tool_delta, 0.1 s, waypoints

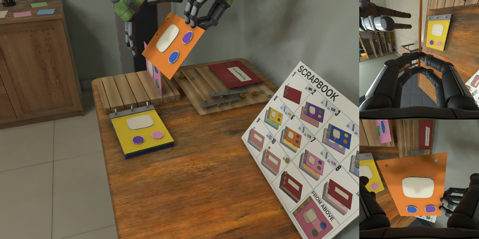R -64 323 905, 65 71 27, 66 -70 27, 126, tips 18 -101 127, 18 102 129, -18 101 129, -18 -102 129. L 38 289 849, -65 71 -28, 65 71 27, 0, tips 18 5 145, 18 -6 146, -18 -6 146, -18 5 145. Base. Camera 654, 0 59 81, 100 0 0

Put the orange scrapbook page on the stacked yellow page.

R494491516i500500500m500500500r500500500 L500500500500501500501t500475483i500537473m500536474r500465475 B500500500
